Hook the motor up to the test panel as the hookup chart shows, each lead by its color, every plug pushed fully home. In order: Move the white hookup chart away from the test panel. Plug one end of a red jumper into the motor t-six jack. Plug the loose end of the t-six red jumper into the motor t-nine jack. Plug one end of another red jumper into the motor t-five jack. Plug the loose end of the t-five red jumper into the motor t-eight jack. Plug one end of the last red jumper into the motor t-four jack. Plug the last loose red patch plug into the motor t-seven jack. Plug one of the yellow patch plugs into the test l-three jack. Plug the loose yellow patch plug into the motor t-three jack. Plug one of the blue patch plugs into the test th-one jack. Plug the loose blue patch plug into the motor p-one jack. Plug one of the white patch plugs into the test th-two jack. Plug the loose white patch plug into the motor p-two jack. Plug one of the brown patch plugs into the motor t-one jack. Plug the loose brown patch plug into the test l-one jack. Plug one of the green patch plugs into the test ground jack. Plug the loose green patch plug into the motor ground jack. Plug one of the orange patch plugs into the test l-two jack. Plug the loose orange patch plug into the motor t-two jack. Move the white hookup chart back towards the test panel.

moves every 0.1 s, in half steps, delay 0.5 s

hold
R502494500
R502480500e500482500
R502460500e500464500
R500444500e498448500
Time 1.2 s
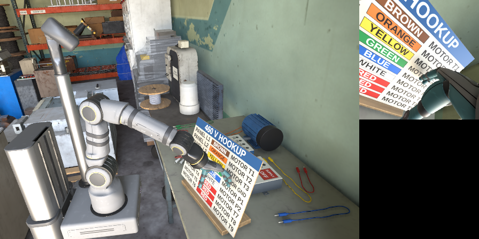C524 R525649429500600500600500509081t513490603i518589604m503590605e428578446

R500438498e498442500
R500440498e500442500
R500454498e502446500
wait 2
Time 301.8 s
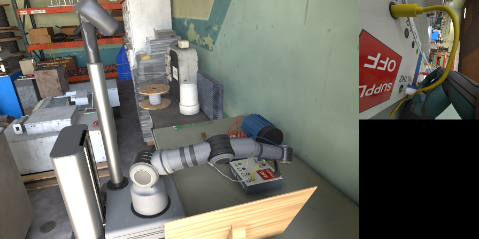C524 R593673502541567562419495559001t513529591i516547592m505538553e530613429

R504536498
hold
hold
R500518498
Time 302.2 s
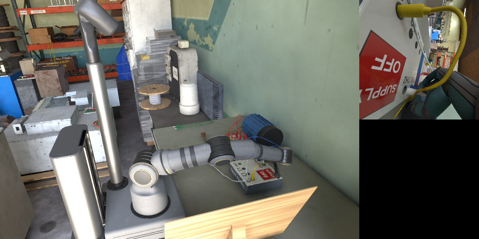C524 R593675502541566562419495559001t511529590i515547592m505538553e530615430

R500510498
R500508498
hold
hold
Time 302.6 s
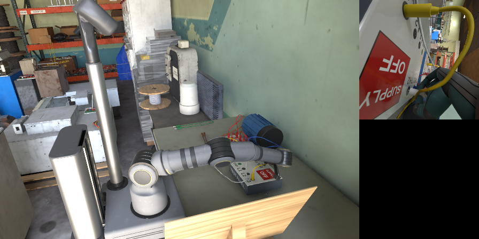C524 R594676502541566562420494559000t508530588i515547592m505538552e530616430

hold
R500506500
hold
hold
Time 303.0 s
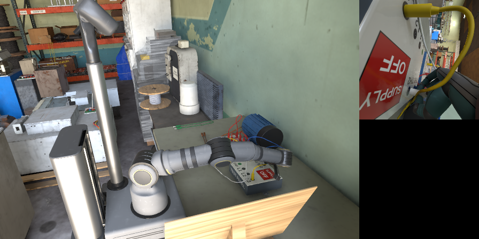C524 R594676502541567562420494559000t509530589i515547592m505538552e530616430

R502510500
R502516498
R502520498
R502524498
R502528498
R502530498
R502530498
hold
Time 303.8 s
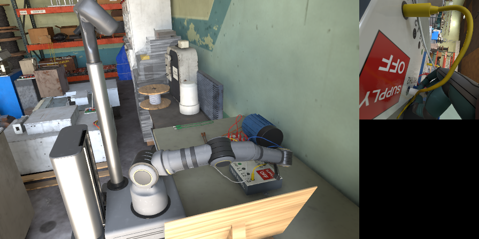C524 R594676502541567562420494559000t509530589i516547592m505538552e530616430

R502524498
R500520498
R500516500
hold
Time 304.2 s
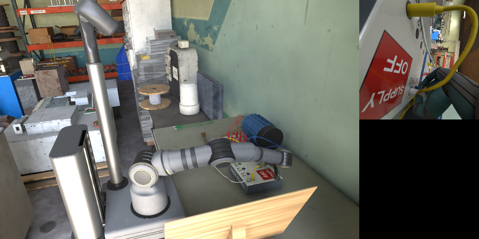C524 R594677502541566562420494559000t509530589i515547592m505538552e530617430

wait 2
R500508500t509521488i505479484
R500504500t507514493i503486490m500500502
R500502500t506500499i500501497m500499505
R500502500t504490502i498512500m500498507
